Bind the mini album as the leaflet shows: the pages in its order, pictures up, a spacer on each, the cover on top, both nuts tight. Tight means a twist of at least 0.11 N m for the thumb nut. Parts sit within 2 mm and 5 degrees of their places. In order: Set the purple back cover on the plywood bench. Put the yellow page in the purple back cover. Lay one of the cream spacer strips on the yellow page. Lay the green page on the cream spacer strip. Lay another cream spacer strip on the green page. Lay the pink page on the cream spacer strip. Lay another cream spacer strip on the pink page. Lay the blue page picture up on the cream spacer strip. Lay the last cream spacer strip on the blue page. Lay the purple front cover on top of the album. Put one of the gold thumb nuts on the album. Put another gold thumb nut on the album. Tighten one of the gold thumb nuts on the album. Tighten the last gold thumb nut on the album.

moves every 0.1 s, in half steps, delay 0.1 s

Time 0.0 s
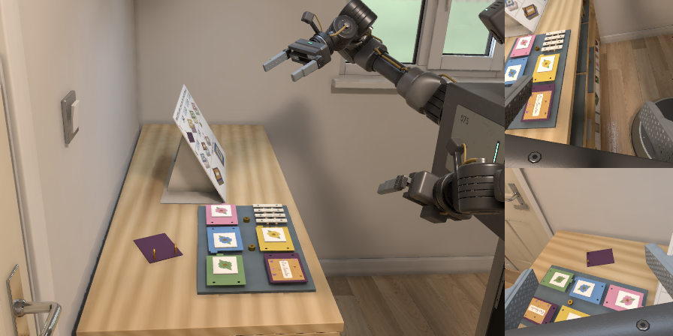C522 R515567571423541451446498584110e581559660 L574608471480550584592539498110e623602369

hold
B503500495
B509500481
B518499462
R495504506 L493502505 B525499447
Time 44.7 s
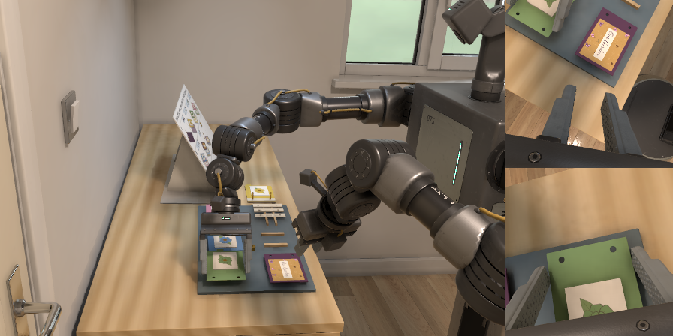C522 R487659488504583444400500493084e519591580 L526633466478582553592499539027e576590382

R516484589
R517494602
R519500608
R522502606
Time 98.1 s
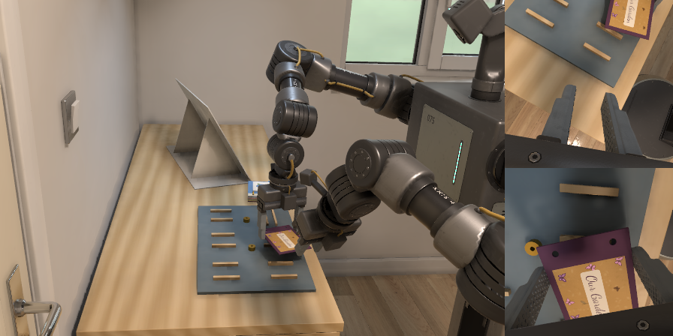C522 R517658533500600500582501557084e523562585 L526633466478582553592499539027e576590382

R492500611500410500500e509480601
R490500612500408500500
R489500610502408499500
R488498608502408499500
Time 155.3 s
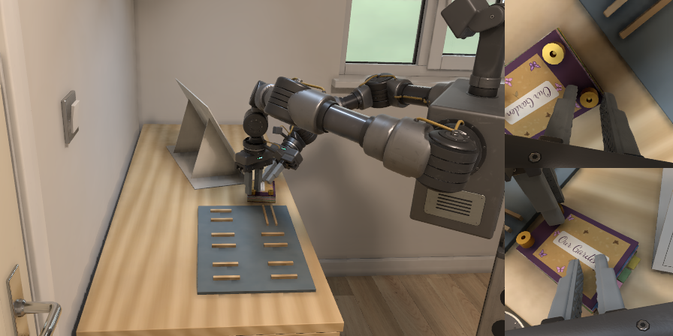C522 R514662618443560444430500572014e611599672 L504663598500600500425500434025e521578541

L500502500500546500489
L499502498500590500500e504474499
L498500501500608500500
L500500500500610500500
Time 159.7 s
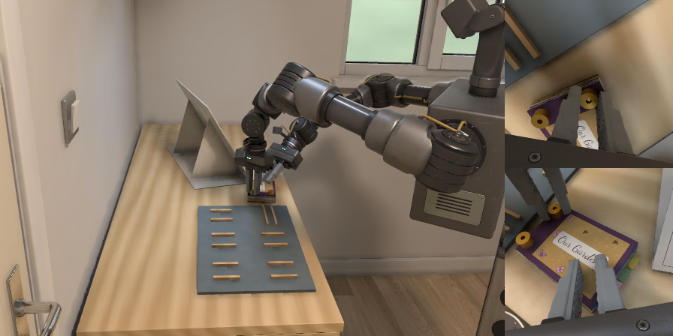C522 R514662618443560444430500572014e611599672 L504663598500600500445500583017e523571542

L498500501500610500500e499500498
L498500501500610500500e499502498
L498500501500610500500
L498500501500602500500e501494497
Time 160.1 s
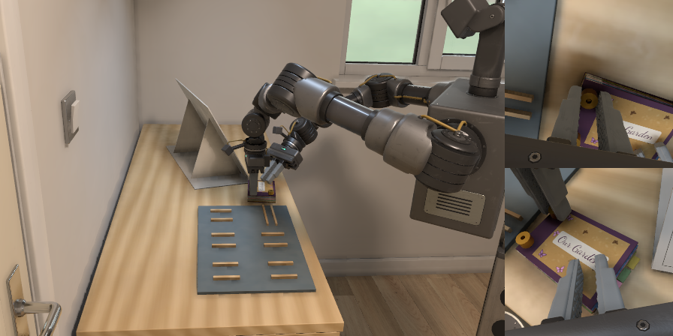C522 R514662618442560444430500572014e611599672 L504663598500600500512500599017e523571542

L498500501500566500500
hold
hold
hold
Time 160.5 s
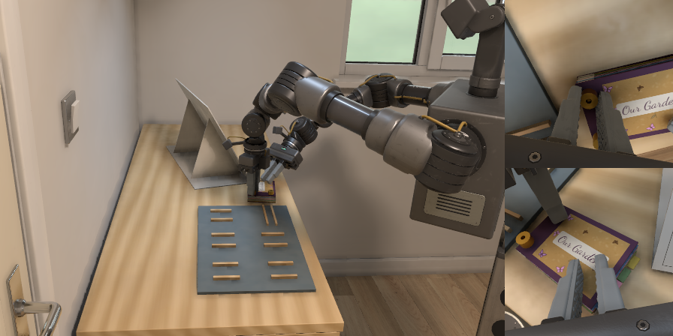C522 R514662618443560444430500572014e611599672 L504663598500600500549500587017e523571542

L498500501500494500510
L498500501500482500508
L500500500500448500500
L500502500500414500500
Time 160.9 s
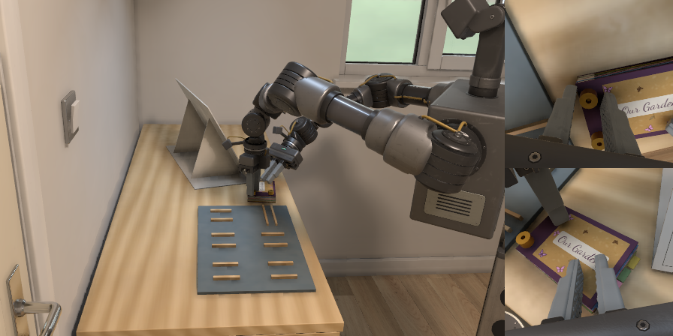C522 R514662618443560445430500572014e611599672 L504663598500600500533500594025e522572542

L498502501500396500500
L498504501500392500500
L498502501500392500500e493520497
L500502500499392498500e496510498
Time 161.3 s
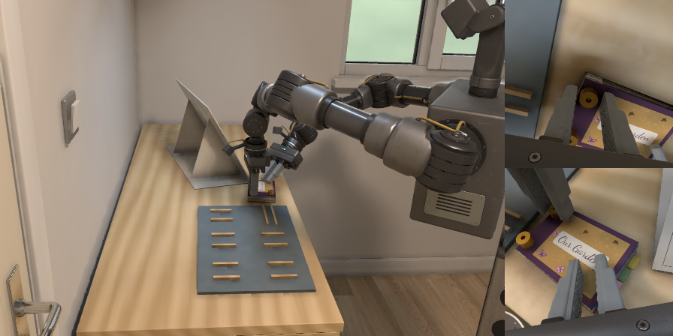C522 R514662618443560444430500572014e611599672 L504663598500600500467500595025e521577541

L498502501500392500500e501502502
L498502501500392500500e500500500
L498500501500392500500e499498498
L498502501499392498500e499500498
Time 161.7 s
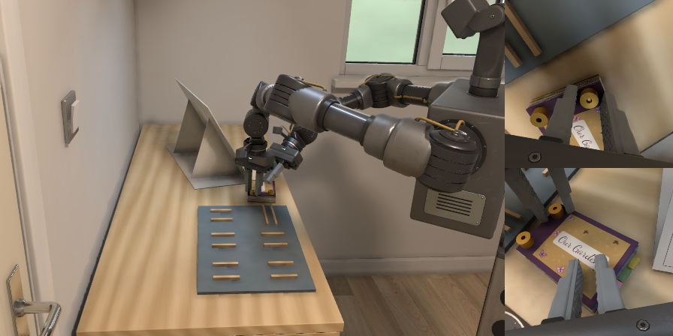C522 R514662618443560445430500572014e611598672 L504663598500600500410500544025e521577541

L500504500499392498500e500502500
L498502501500390500500e499500498
L498500501500392500500e500502500
L498500501500400500500e499502498
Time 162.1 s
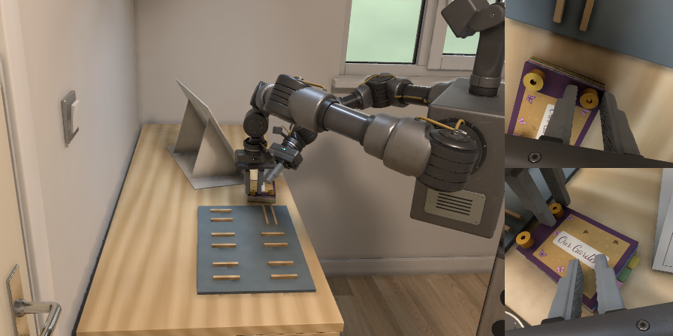C522 R514662618442560444430500572014e611599672 L504663598500600500406500467025e521577541

L498502501500438500500
L497502499500482500489
L498502501500540500500
L498502501500584500500e507476503
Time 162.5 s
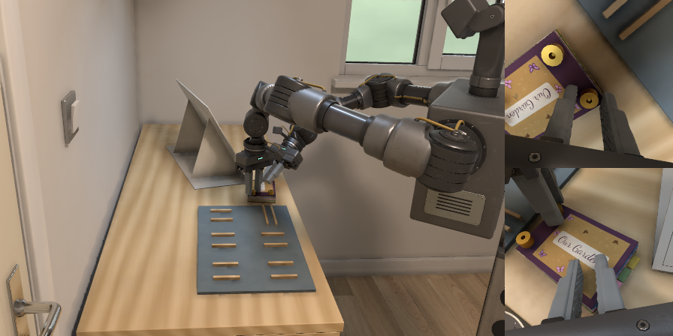C522 R514662618442560444430500572014e611599672 L504663598500600500421500438025e521577541

L498502501499606498500
L498502501499612498500
L498502501500610500496
L498502501500608500500e504484499
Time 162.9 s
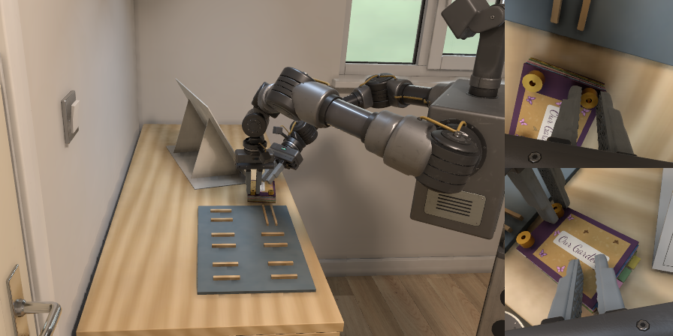C522 R514662618442560444430500572014e611599672 L504663598500600500400500509017e522572541

L498500501500608500500e502492499
L498500501500610500500e500500500
L498500501500612500500e500500500
L498500501500612500500e500500500
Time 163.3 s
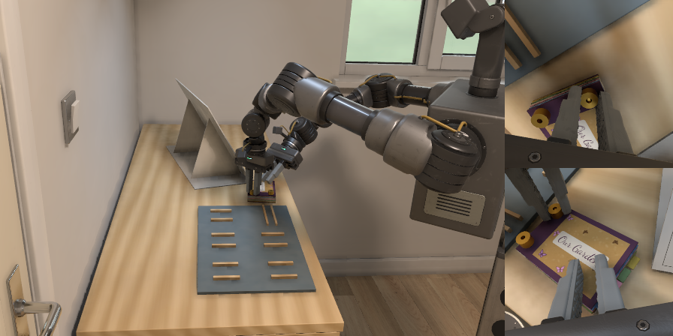C522 R514662618442560444430500572014e611599672 L504663598500600500437500577017e523571542

L498500501500610500500e500498500
L498500501500610500500e499500498
L498500501500610500500e499500498
L498500501500602500500e499500498
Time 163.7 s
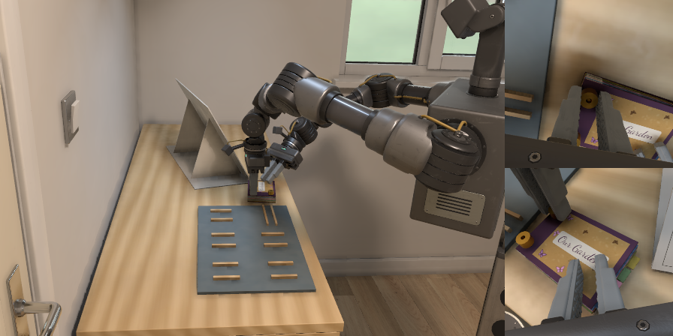C522 R514662618442560444430500572014e611599672 L504663598500600500511500599017e523571542

L498500501500568500500
L498500501500526500510
L498500501500498500508
L498500501500482500500
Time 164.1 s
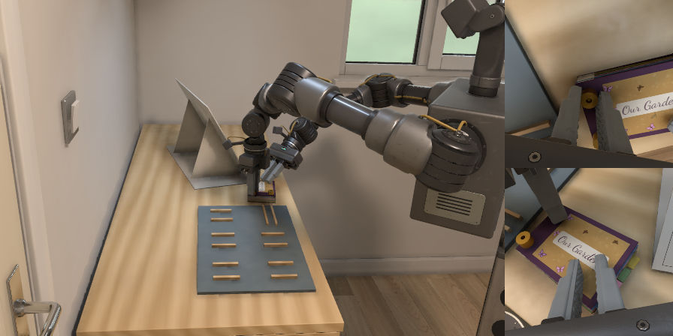C522 R514662618443560445430500572014e611599672 L504663598500600500549500587027e523571542

L498502501500446500500
L498502501500410500500
L498504501500392500500
L498504501500386500500
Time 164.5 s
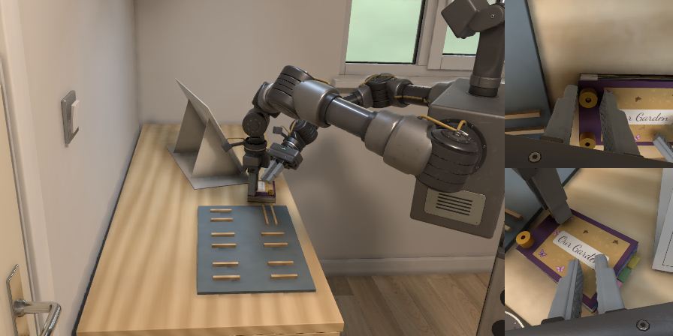C522 R514662618443560444430500572014e611599672 L504663598500600500504500600025e521575541

L500502500500388500500e496514498
L497500499500388500500e500502500
L498502501500388500500e500500500
L498502501500386500500e501500502
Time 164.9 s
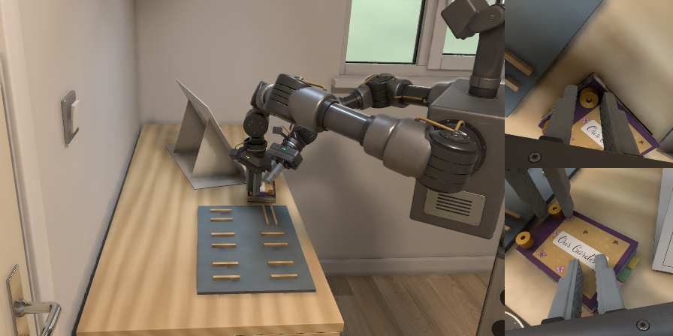C522 R514662618443560444430500572014e611599672 L504663598500600500430500571025e521577541

L500502500499388498500e500500500
L500502500499388498500e500502500
L498502501500388500500e500500500
L498502501500386500500e500500500
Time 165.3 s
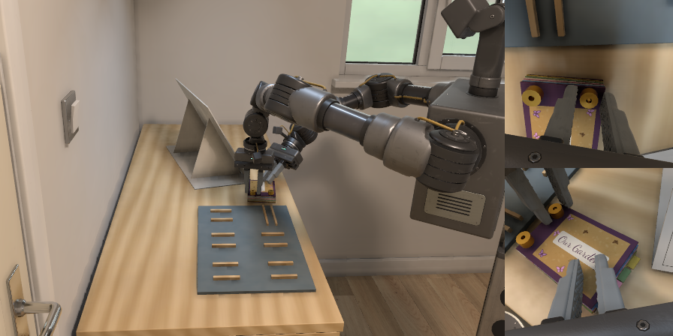C522 R514662618442560445430500572014e611599672 L504663597500600500400500497025e521577541

L498500501500388500500e499500498
L498502501500394500500
L498502501500432500500e500502500
hold
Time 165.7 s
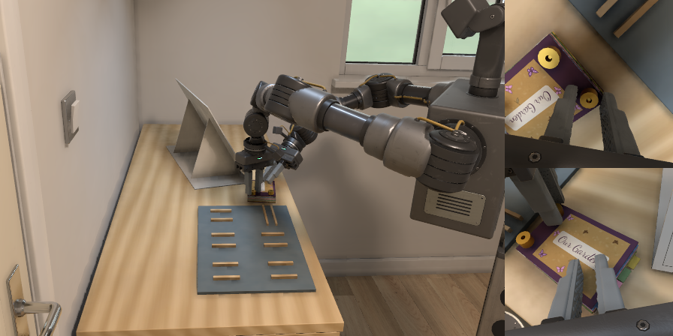C522 R514662618443560444430500572014e611599672 L504663598500600500430500429025e521578541

hold
L500502500500500500483
hold
hold
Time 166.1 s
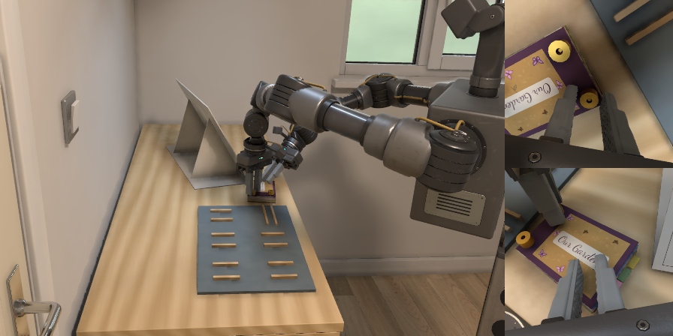C522 R514662618443560444430500572014e611599672 L504663598500600500434500425024e521577541

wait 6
L498504501
hold
hold
L498504501499532498500
L498504501499566498500
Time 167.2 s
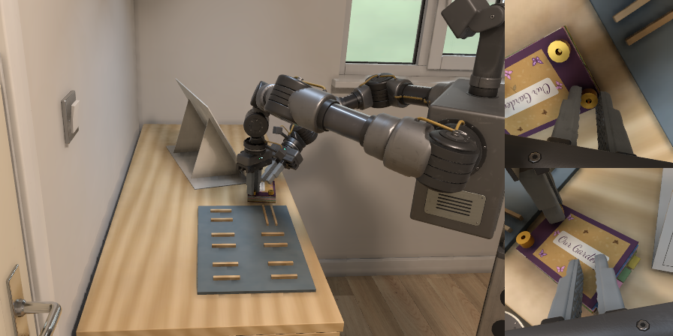C522 R514662618443560445430500572014e611599672 L504663597500600500432500427017e521577541

L498504501500580500500
L498504501500582500500
L498504501500582500500
L498504501500582500500
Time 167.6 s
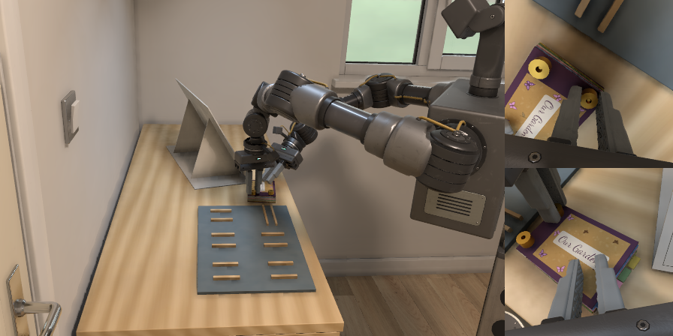C522 R514662618443560445430500572014e611599672 L504663597500600500403500476017e522574541

L498504501500580500500
L499504503500582500500
L499504503499582498500
L499504503499578498500e504496502
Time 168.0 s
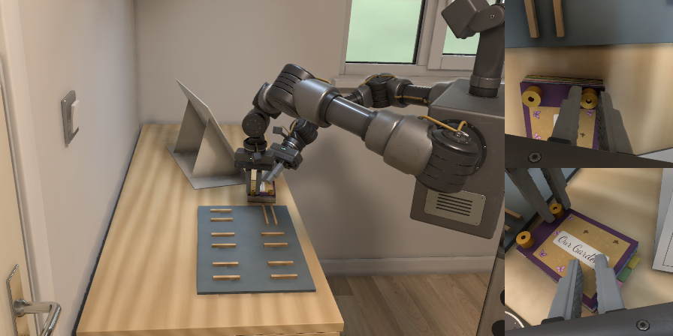C522 R514662618443560445430500572014e611599672 L504663597500600500406500533017e523571542

L499504503500560500500
L498502501500540500500e497506499
L498502501500530500500
L498502501500526500500
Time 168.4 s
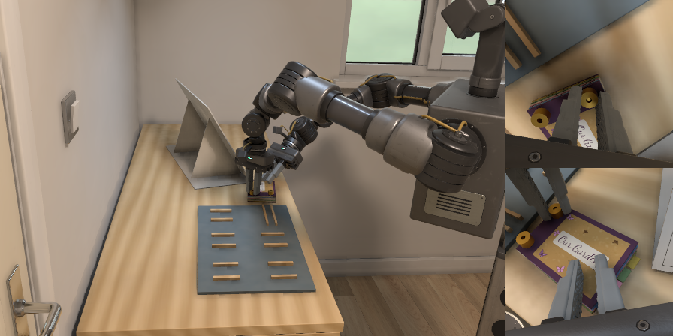C522 R514662618443560445430500572014e611599672 L504663598500600500426500567016e523571542

L498502501500526500500
L498502501500530500500e499502498
L498502501500548500500
L498502501500564500500e499502498
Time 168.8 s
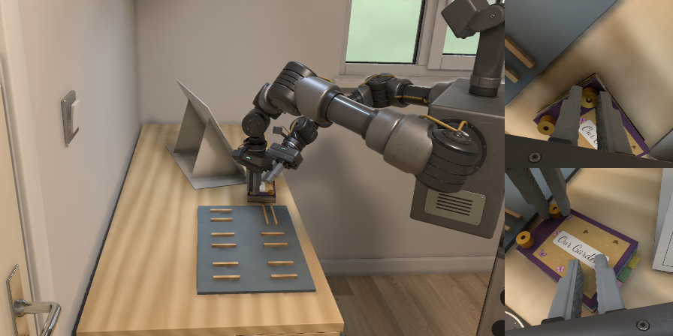C522 R514662618442560444430500572014e611599672 L504663598500600500447500585016e523571542

L498502501500546500500
L498502501500520500500
hold
hold
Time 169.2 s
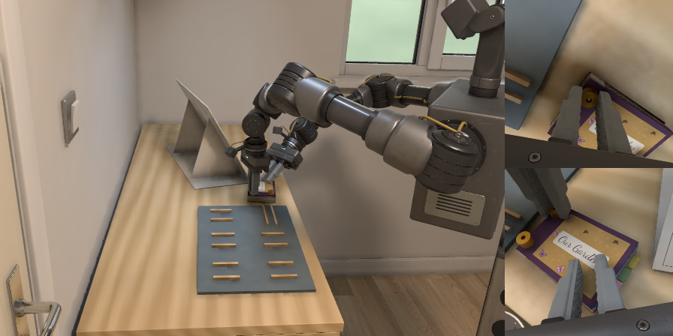C522 R514662618443560444430500572014e611599672 L504663598500600500465500594016e523571542

L498502501500532500500e498506501
L498502501500564500500
L498502501500580500500e500500500
L498502501500580500500
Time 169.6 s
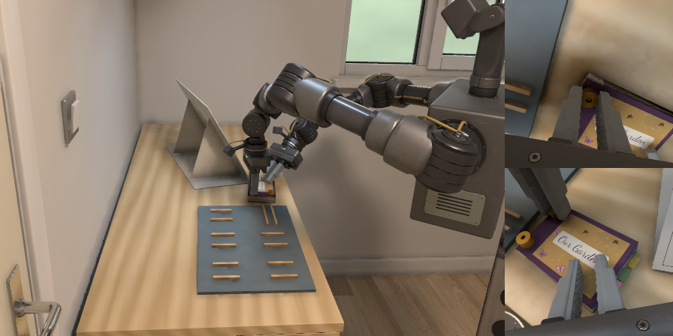C522 R514662618443560445430500572014e611599672 L504663598500600500494500600016e523571542

L498502501500580500500e500498500
L498502501500576500500
L498502501500548500500e498506501
L498502501500520500500
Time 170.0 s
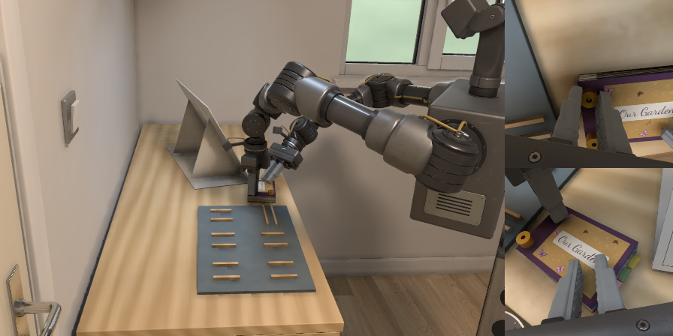C522 R514662618443560445430500572014e611599672 L504663598500600500546500589016e523571542

hold
hold
L498502501499494498510
L498502501499482498509
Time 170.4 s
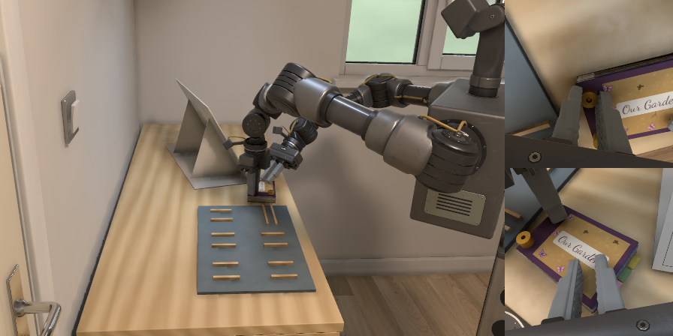C522 R514662618443560445430500572014e611599672 L504663598500600500549500587016e523571542

L498502501500446500500
L498502501500410500500
L498502501500392500500
L498502501500386500500
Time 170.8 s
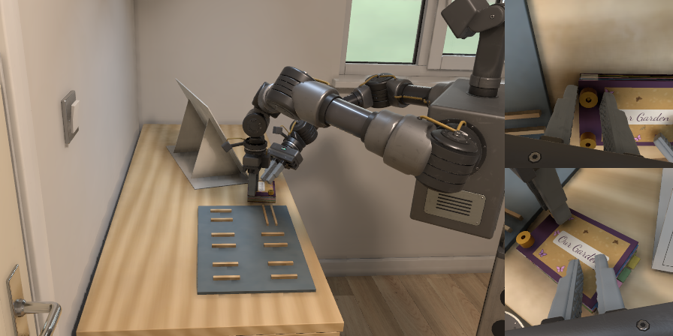C522 R514662618443560445430500572014e611599672 L504663598500600500505500600025e521575541

L498504501500388500500e496514498
L497502499500388500500e499502498
L500502500500388500500e500500500
L498500501500388500500e500498500
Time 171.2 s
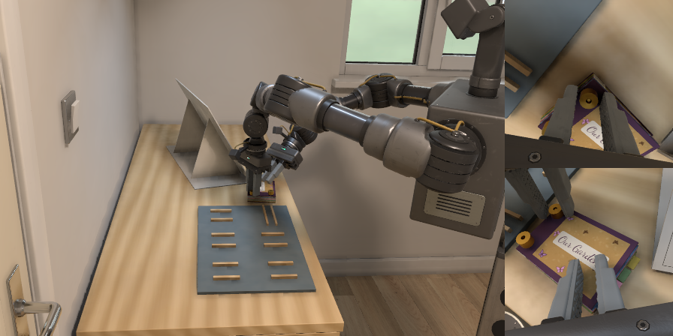C522 R514662618442560444430500572014e611599672 L504663598500600500430500572025e521577541

L498502501500386500500e501500502
L498502501500388500500e500500500
L500502500499386498500e500500500
L498500501499388498500e500500500
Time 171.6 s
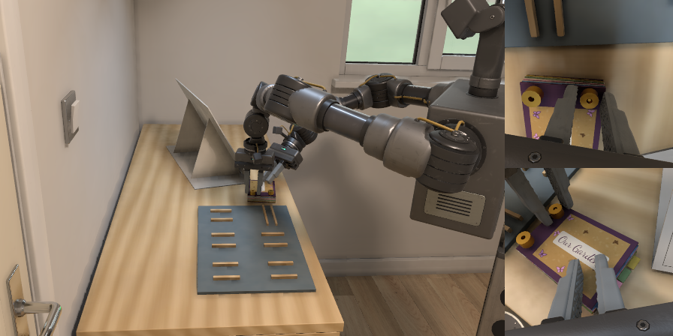C522 R514662618443560444430500572014e611599672 L504663598499600500400499498025e521577541

L498502501500388500500e500500500
L498502501500396500500
L498502501500432500500
L497502499500474500500
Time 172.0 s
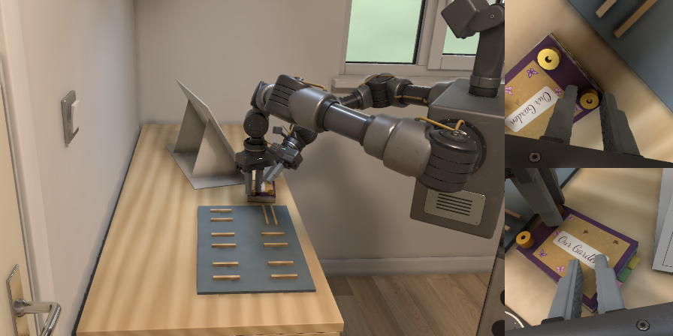C522 R514662618443560444430500572014e611599672 L504663598500600500429500429025e521579541

hold
L498502501500500500483
hold
L498502501
